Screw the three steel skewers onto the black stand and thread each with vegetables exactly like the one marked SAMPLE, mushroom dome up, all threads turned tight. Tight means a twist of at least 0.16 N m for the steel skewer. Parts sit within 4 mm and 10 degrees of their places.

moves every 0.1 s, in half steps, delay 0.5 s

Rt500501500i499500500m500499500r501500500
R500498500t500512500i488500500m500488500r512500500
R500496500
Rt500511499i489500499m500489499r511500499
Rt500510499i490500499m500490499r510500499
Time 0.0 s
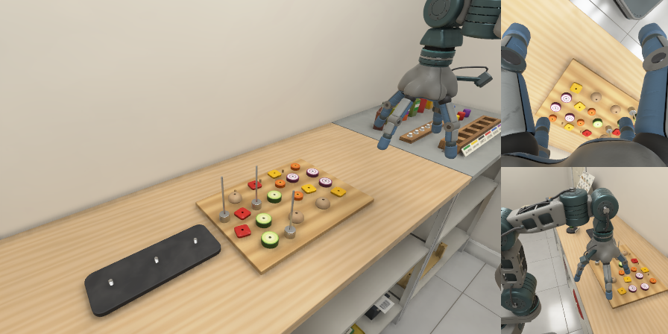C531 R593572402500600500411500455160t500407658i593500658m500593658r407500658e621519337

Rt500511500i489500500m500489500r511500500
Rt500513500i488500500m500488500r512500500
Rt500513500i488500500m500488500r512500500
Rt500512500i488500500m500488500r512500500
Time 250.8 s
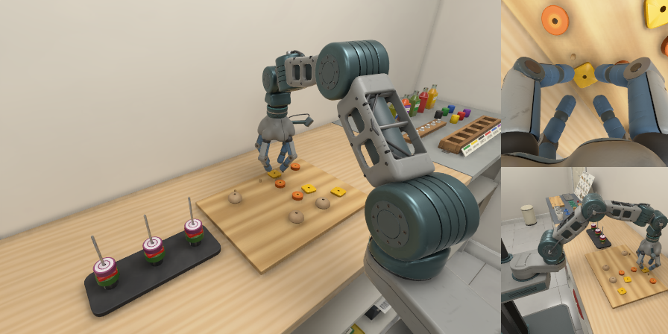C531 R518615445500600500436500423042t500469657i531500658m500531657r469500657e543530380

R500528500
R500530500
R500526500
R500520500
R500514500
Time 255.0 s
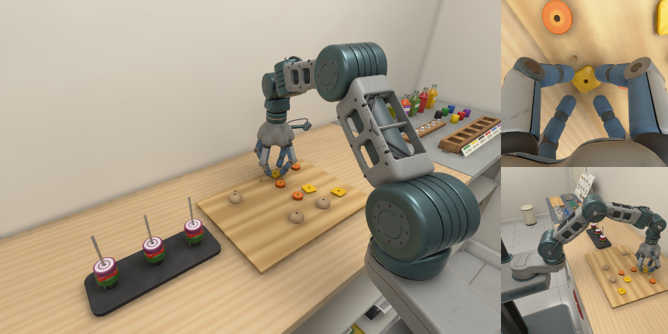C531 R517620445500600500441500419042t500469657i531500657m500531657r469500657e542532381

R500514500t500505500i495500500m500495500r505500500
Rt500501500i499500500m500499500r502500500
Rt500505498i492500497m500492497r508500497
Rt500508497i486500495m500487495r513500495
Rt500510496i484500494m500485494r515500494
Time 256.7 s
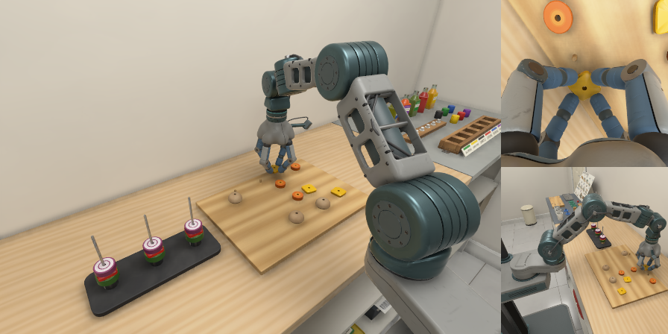C531 R517617444500600500441500419030t500475656i525500656m500524655r476500656e543531380

R491496490
R477490475
R458480452
R443470436
R433466426498502499500
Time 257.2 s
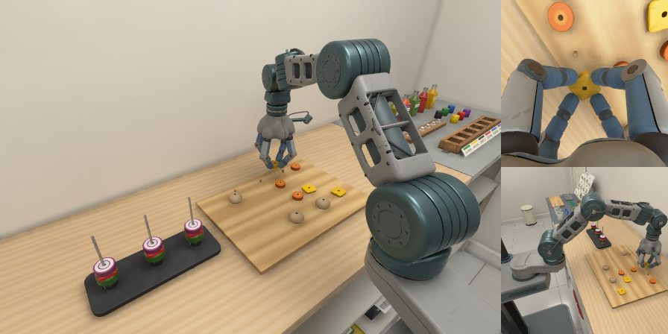C531 R517614445500600500441500419030t500475656i525500656m500524655r476500656e543530379

R429464421
R429464421
R429464421
R429466421
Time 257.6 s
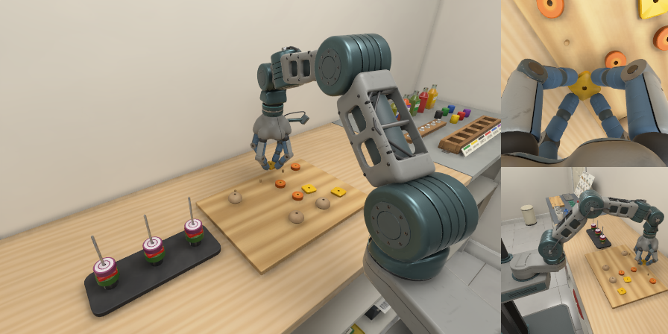C531 R513612439500600501441500419030t500475656i525500656m500524655r476500656e541527376

R428464418
R428464418500502500500
R429464421
R429466421
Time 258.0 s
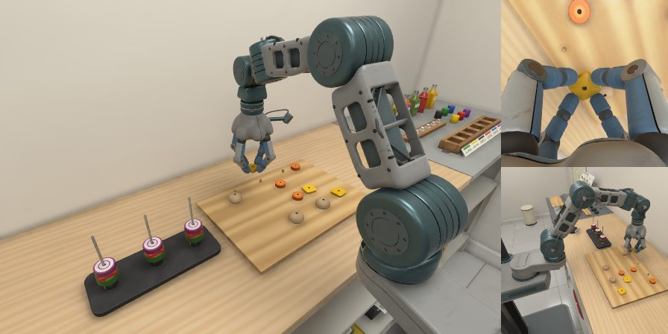C531 R498604423500600500440500420030t500475656i525500656m500524655r476500656e535520364

R427466422497500501500
R427468420
R428472418498502499500
R426478417
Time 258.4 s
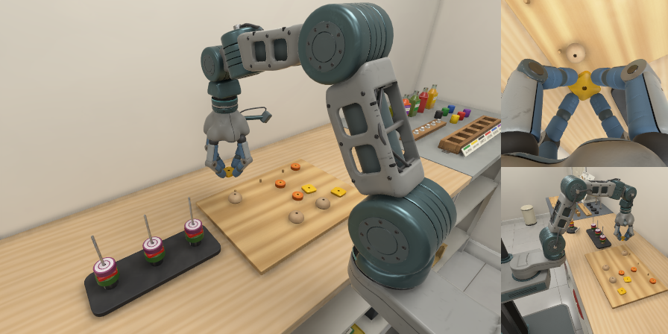C531 R482596405500600501440501420030t500475656i525500656m500524655r476500656e530516353

R424486417
R426494417
R426500417
R424504417500502500500
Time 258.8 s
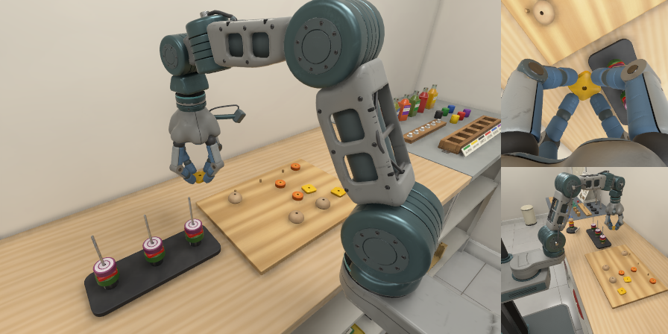C531 R467589388500600500439500421030t500475656i525500656m500524655r476500656e523514344

R424506417
R427506420
R435506427
R452504446
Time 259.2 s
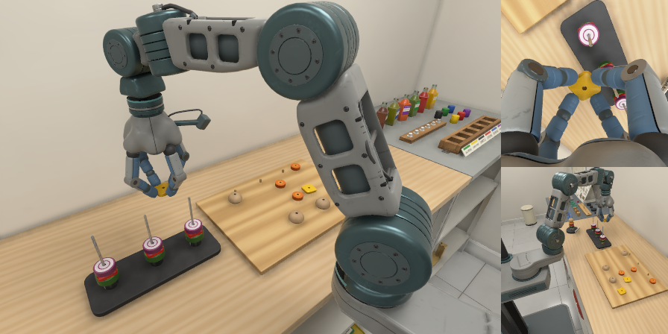C531 R451586370500600500438500421030t500475656i525500656m500524655r476500656e514515337

R470502466499502502500
R486500486
hold
R500500500
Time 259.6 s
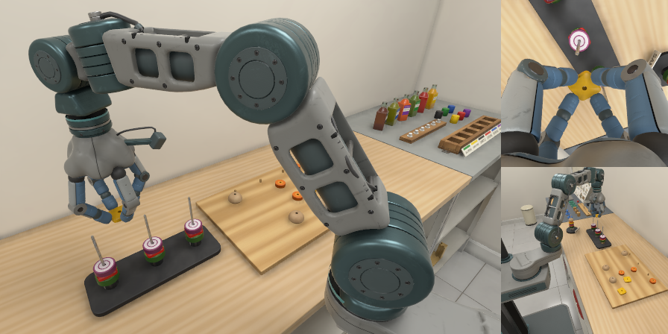C531 R435587352501600500438500422030t500475656i525500656m500524655r476500656e502520329

hold
R500502500
R500508500
R502514501
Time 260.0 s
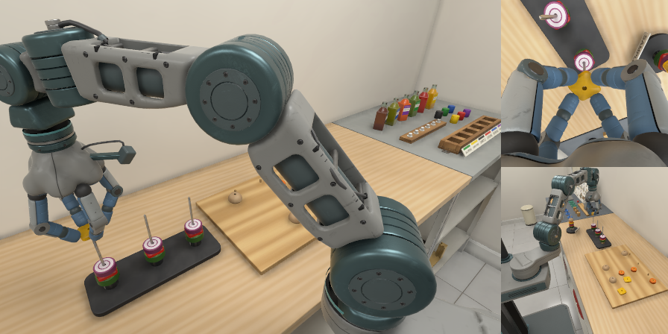C531 R427587344500600500437500422030t500475656i525500656m500524655r476500656e497523325

R502518501i488500495m499490496
R500524500
R500540500
R500556500
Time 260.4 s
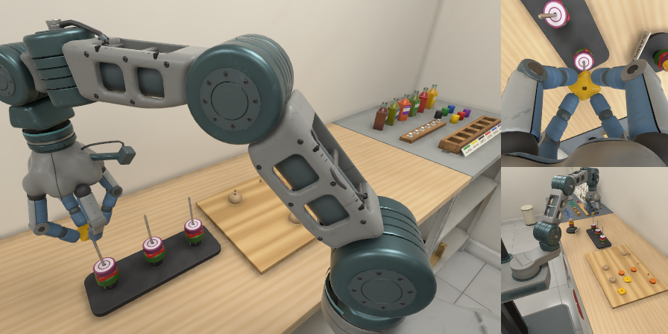C531 R427588344500600500437500422030t500475656i525500656m500524655r476500656e497523325

R500566500
R500564500
R502548501
R502528501t500504498i491500496m499492497r508500497
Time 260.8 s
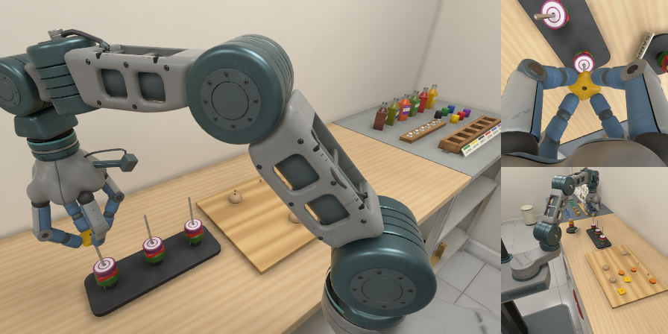C531 R427592344500600500437500422030t500475656i525500656m500524655r476500656e497523326

R500512500t500501500i497500499m500497499r503500499
Rt500499500i501500500m500501500r499500500
Rt500497500i503500500m500503500r497500500
hold
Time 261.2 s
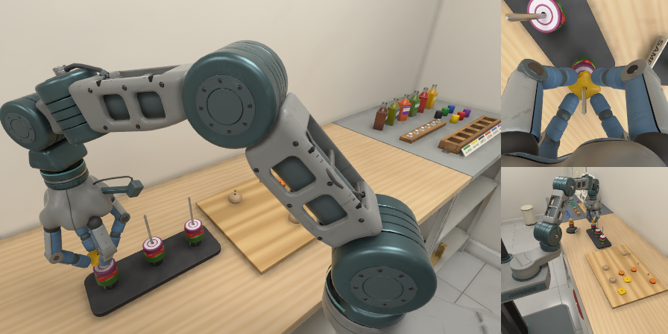C531 R427605344500600499437500422030t500475656i525500656m500524655r476500656e495524327

hold
Ri502500500m500501500r498500500
Rt500498501i503500501m500503501r497500501
Rt500497501i503500501m500503501r497500501
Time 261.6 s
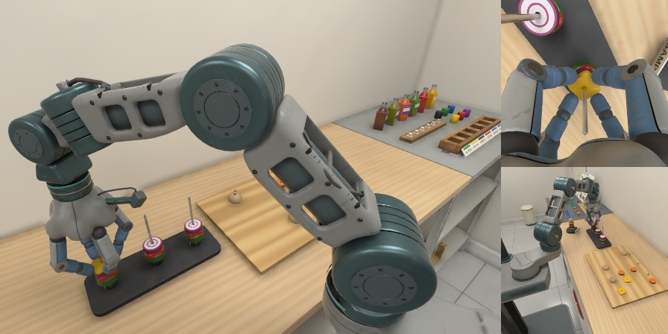C531 R427609344500600500437500422032t500474656i526500656m500525656r475500656e495525327

Rt500497501i503500501m500504501r497500501
Rt500498501i502500501
R500498500m500502501r498500501
R500486500
R500468500
R500440500
R502418501
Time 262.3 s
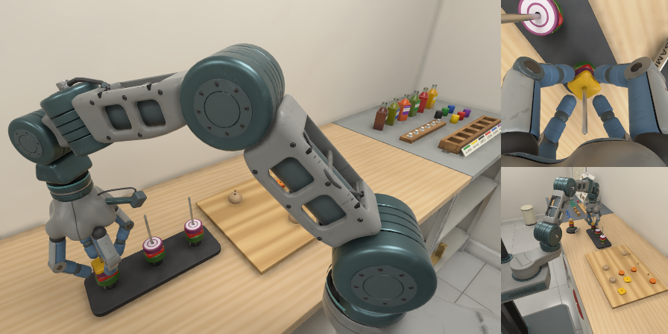C531 R427609344500600500437500422043t500469657i531500657m500531657r470500657e495525327

R507418505
R517430513
R542452530500506500500
R569468549500514500500t500501500i499500500m500498500r502500500
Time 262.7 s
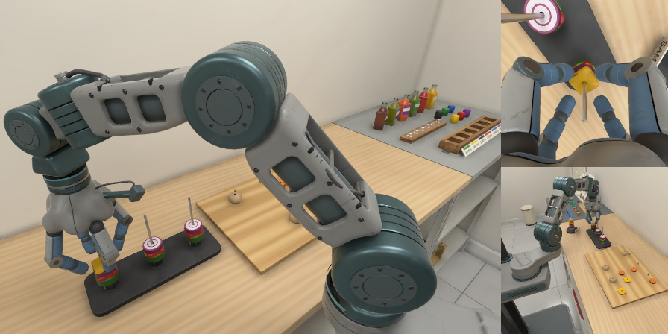C531 R427604344500600500437500422045t500468657i532500657m500532657r468500658e495524327

R585482559500516500500m500499500r501500500
R588492562501516498500
R590496563501516498500
R592496564499514497500
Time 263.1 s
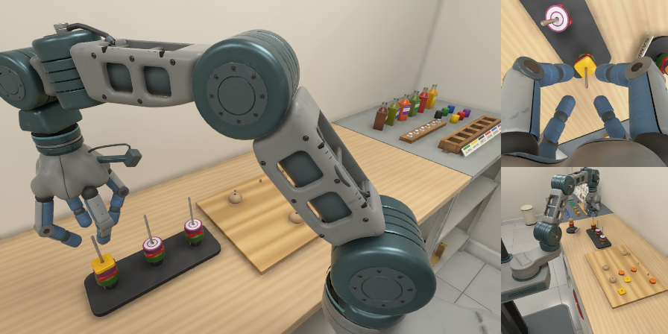C531 R429588345500600500437500422045t500468657i532500657m500532657r468500658e498521326

R592500564498514499500
R590506563500514500500
R588514562501516498500
R589520560501516498500
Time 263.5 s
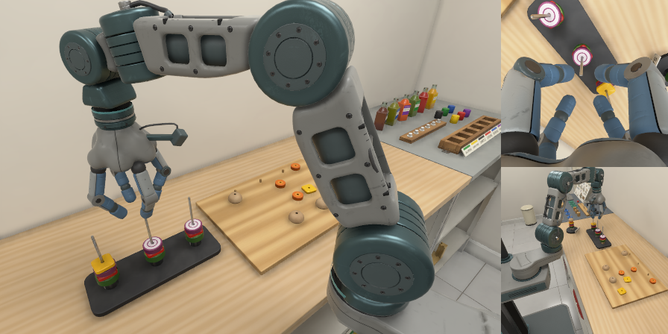C531 R447584358499600500428500431043t500469657i531500657m500531657r469500658e513514330

R587528560501516498500
R585532559500514500500
R584534561500514500500e532498516
R586534562500514500500
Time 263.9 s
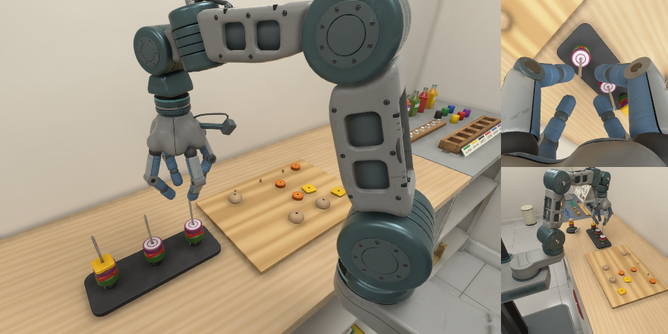C531 R467585372499600500421499439043t500469657i531500657m500531657r469500658e527510334

R585536559501514498500
R585536559501516498500
R585536559500516500500
R585534559500514500500
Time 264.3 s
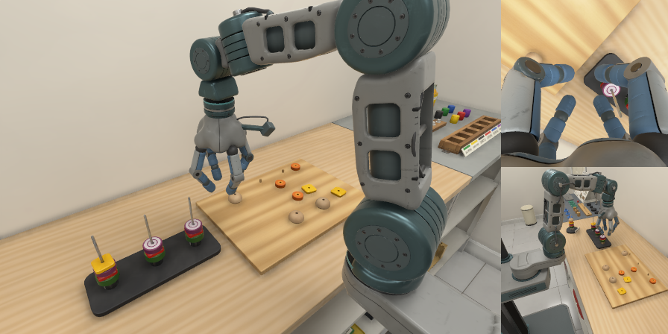C531 R486591385499600500415499448043t500469657i531500657m500531657r469500658e537509338

R587534560500514500500
R585536559501514498500
R585536559503514499500
R583534558502516501500
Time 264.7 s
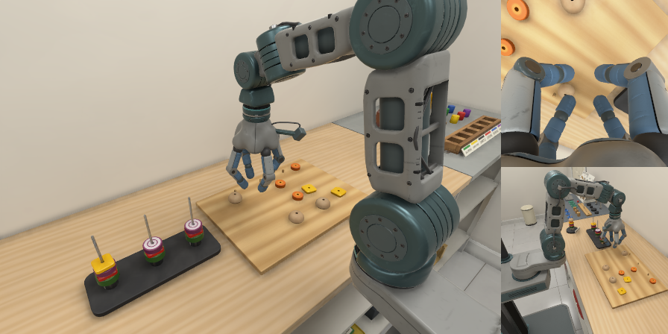C531 R504599398500600500409500458043t500469657i531500657m500531657r469500658e543509343

R581532558500516500500
R574530553500512500500
R555522537503508499500
R535514521503506499500
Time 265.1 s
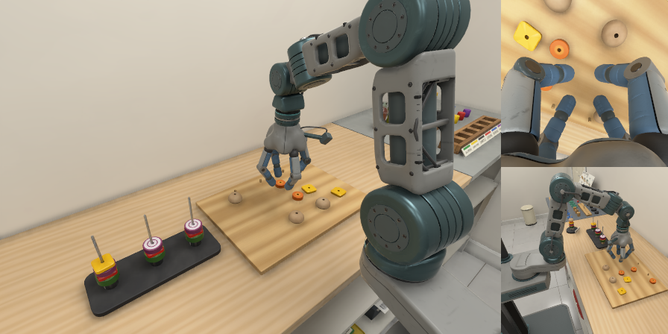C531 R522607410500600499405500467043t500469657i531500657m500531657r469500658e549510351

R516506510
hold
hold
hold
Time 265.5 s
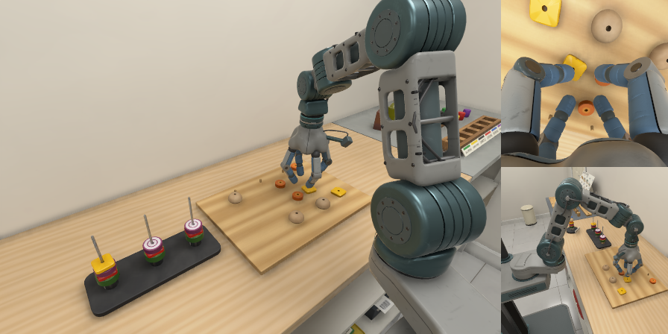C531 R539614422500600499403499477043t500469657i531500657m500531657r469500658e556513361

hold
hold
R498510499
R498520499
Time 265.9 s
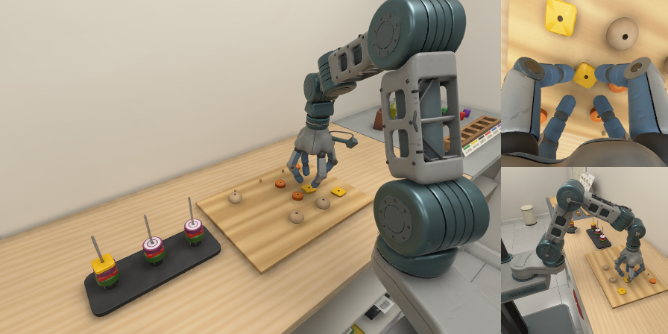C531 R542615424500600500402500479043t500469657i531500657m500531657r469500658e557514363

R500528500
R500530500
R500526500
R500520500
R500516500
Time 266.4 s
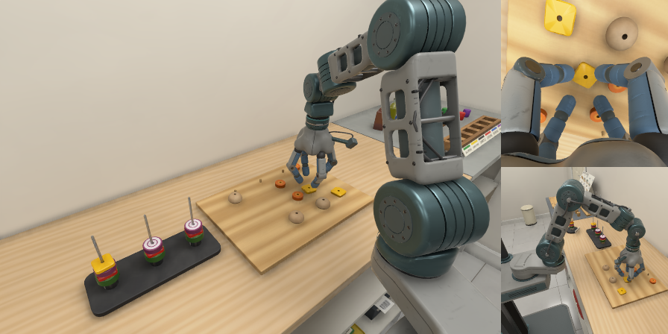C531 R542616424500600500402500479043t500469657i531500657m500531657r469500658e557514364

R501514498
Rt500506500i494500500m500494500r506500500
R500516500t500502499i498500499m500498499r503500499
Rt500506498i492500497m500491497r509500497
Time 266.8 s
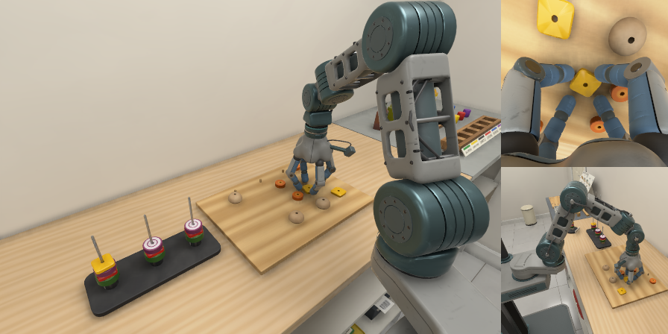C531 R542622424500600500402500479043t500469657i531500657m500531657r469500658e556516366

Rt500509496i486500494m500485494r514500494
Rt500509497i485500495m500485495r515500495
R501508498
R501504498
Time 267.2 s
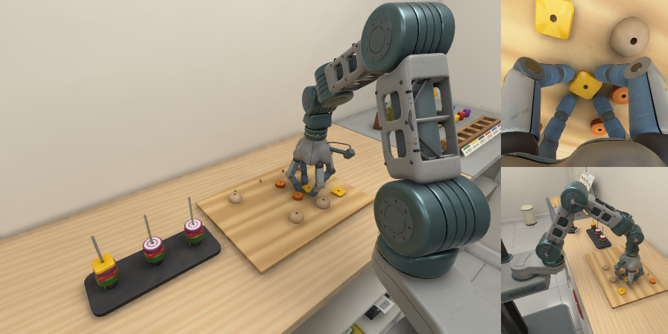C531 R542623424500600501402500479042t500470657i531500657m500531657r470500658e556516367

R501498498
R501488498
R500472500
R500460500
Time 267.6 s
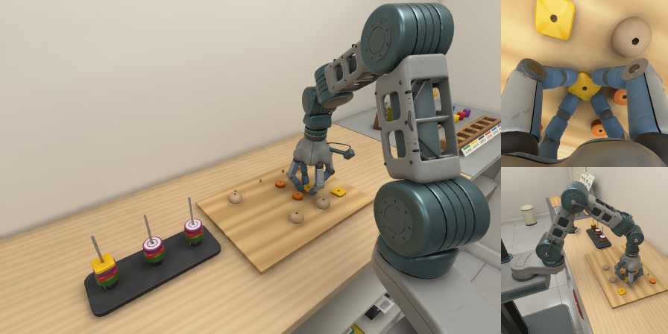C531 R542623424500600501402500479031t500475655i525500655m500525655r476500655e556516367

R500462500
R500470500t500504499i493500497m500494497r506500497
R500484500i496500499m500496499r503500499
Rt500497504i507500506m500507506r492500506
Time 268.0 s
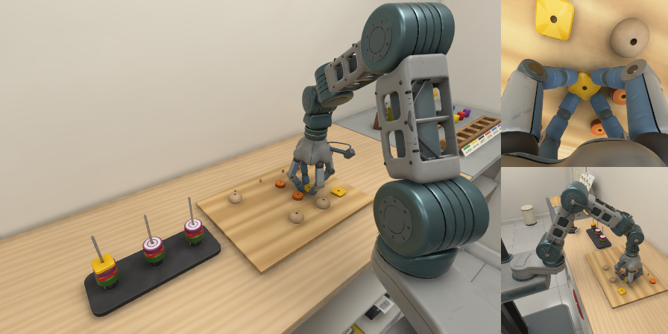C531 R542622424500600500402500479030t500475656i525500656m500524656r476500656e556516366

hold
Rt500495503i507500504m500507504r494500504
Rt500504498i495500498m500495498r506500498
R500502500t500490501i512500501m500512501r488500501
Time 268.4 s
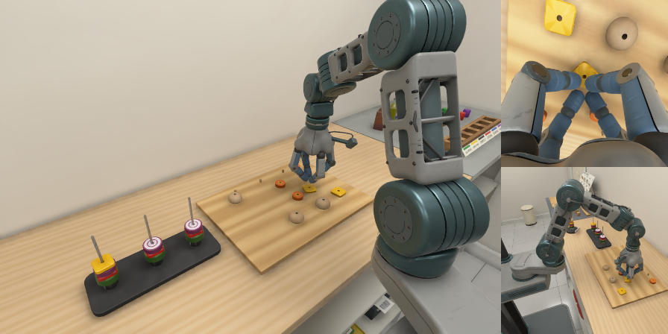C531 R542615424500600500402500479013t500482653i514500652m500514652r487500652e557514363

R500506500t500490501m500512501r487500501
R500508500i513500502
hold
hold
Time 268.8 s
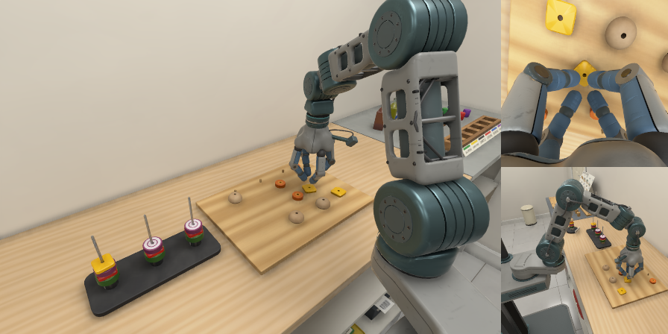C531 R542614424500600500402500479022t500479657i519500657m500519657r481500657e557514363

hold
R500506500500510500500
R501514498500520500500
R499520497500522500500
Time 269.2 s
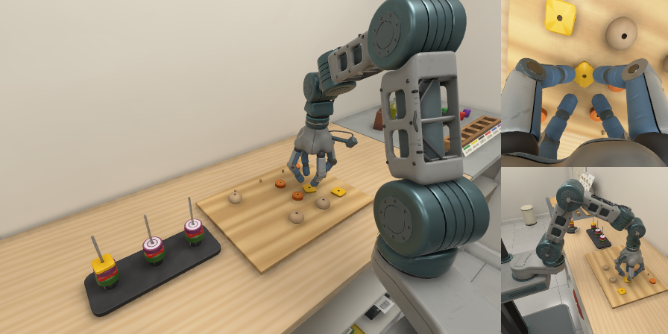C531 R542615424500600500402500479040t500470658i529500657m500529657r471500657e557514363

R499522497500518500500
R500524500500510500500
R500522500500504500500
R500520500
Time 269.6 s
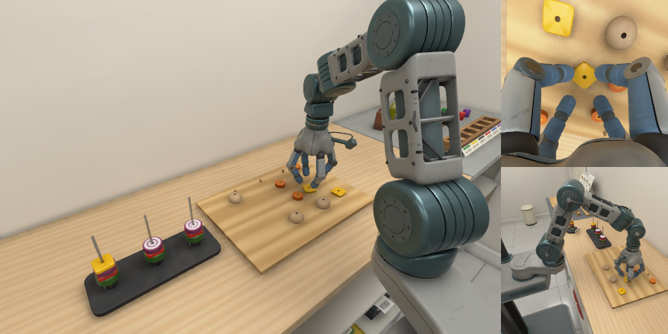C531 R542616424500600500401500484043t500469658i531500658m500531657r469500657e557514364

R500514500
R500508500
hold
hold
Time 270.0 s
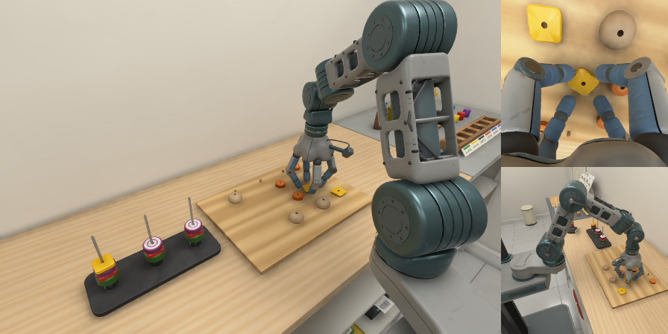C531 R542621424500600500400500495043t500469658i531500658m500531657r469500657e556515365

R500510500
R500514500t500506500i494500500m500495500r506500500
Rt500502499i498500499m500498499r502500499
R500516500t500506498i492500497m500492497r508500497
Rt500510497i487500495m500486495r513500495
R498512499t500510497i485500495m500485495r514500495
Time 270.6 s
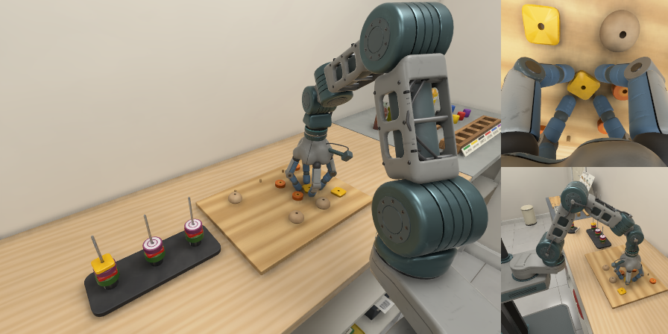C531 R542623424500600500400500495043t500469657i531500657m500531657r469500657e556516367

R496508499i488500496m500489496
R496504499
R496498499
R496488499
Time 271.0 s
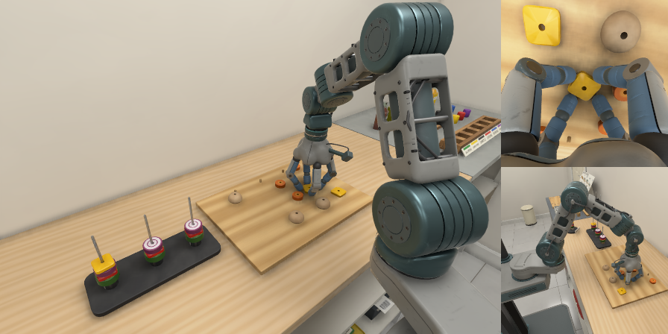C531 R542623424500600500400500495035t500473656i527500656m500527656r474500656e556516367

R498472499
R500460500
R502462501
R500470500
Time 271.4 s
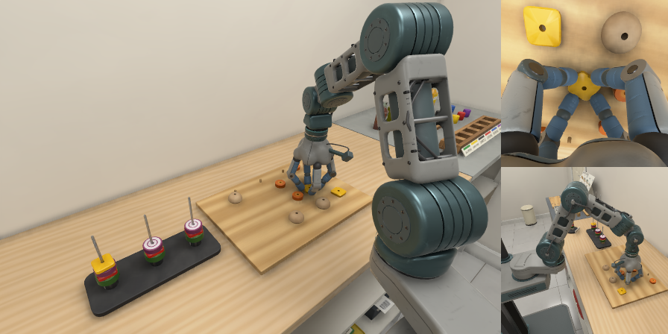C531 R542623424501600500400501495030t500475656i524500656m500524655r476500656e556516367

R500484500
hold
hold
R500500500
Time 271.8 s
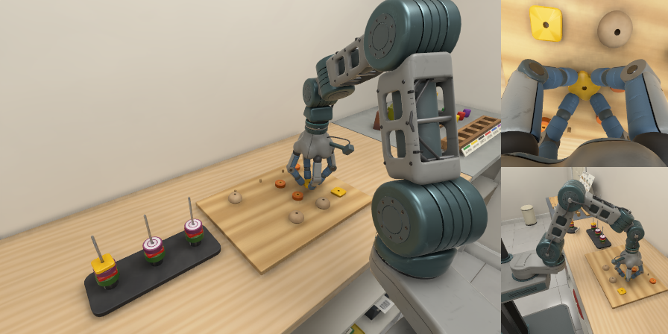C531 R542617424500600500400500495030t500475656i524500656m500524655r476500656e556515364

R498498499
R490494492500498500500
R476488483500496500500
R454476468500494500500
R433466456500492500500
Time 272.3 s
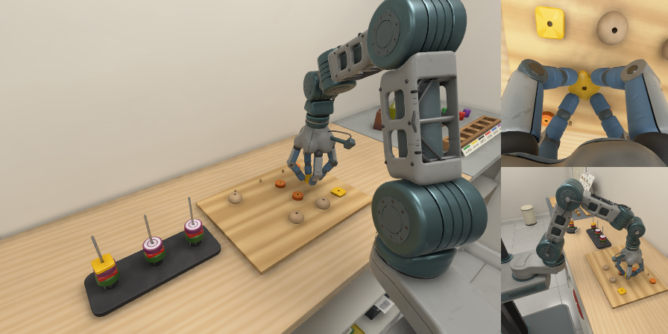C531 R542614424500600500400500495030t500475656i524500656m500524655r476500656e557514363

R422462446500490500500
R419458442500488500500
R419458442498488499500
R416458444498488499500
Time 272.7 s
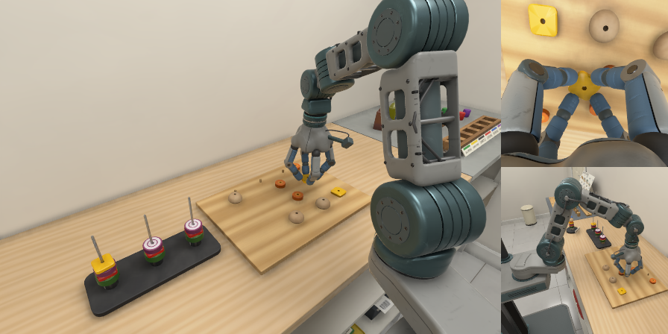C531 R538612421500600500400500493030t500475656i524500656m500524655r476500656e556513361

R416458444497488501500
R416456444499488502500
R416458444500486500500
R416460444498486499500
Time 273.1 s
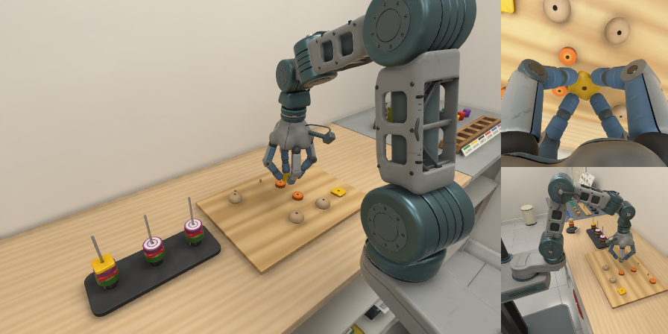C531 R522603410500600501401500485030t500475656i524500656m500524655r476500656e551510351

R417462442498488499500
R417466442500488500500
R417478442499490502500
R416492444499492502500
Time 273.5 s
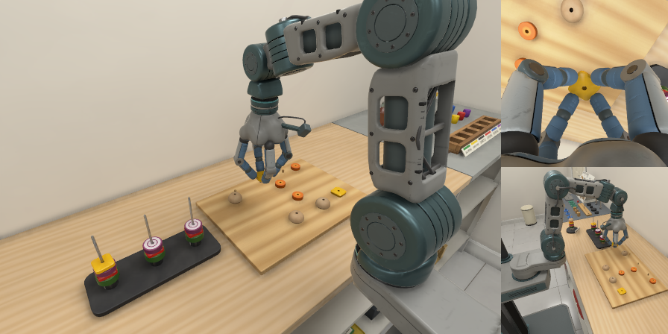C531 R504594398500600501403500476030t500475656i524500656m500524655r476500656e545508342

R414502443500488500500
R411504440500486500500
R410504437500486500500
R411504440499486502500
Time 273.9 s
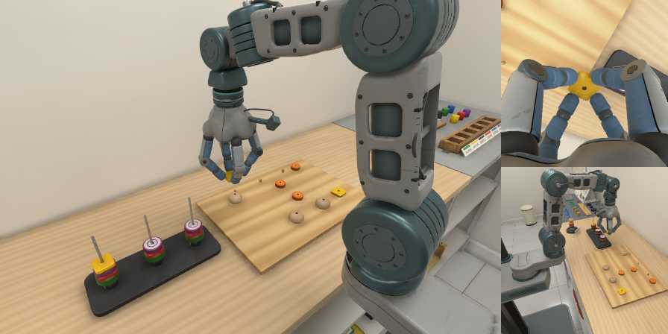C531 R486586385500600500405500467030t500475656i524500656m500524655r476500656e539508337

R413506440499486502500
R422506446499488502500
R442504460500492500500
R464500476
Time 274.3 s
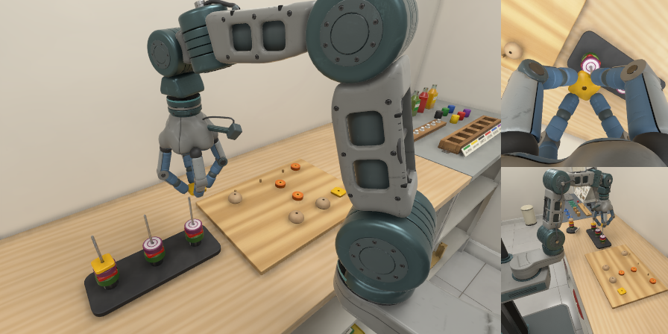C531 R467586372501600500409501460030t500475656i524500656m500524655r476500656e528510334

R484500490499498502500
hold
hold
hold
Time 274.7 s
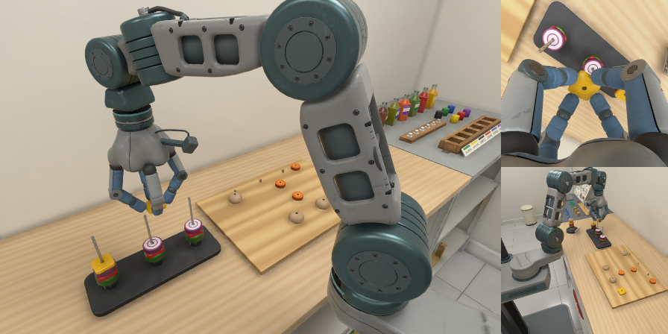C531 R449587360500600500413500451030t500475656i524500656m500524655r476500656e516513331

R500500500
R500504500
R500510500i488500495
R500516500
